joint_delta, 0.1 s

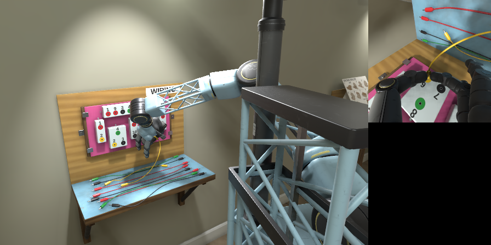R joints -90 58 62 82 -100 74 -40, -313 826 906, 25 68 -69, -76 -31 -57, 4, tips 0 -17 159, 30 94 177, 0 11 161, -30 93 177. Torso joints 335. Base. Camera -377 -357 1342, 17 94 -29, 98 -18 -1

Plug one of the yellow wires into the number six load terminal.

R500500500499499499499496t500512493i500500500m500482489r500501500 B500500500
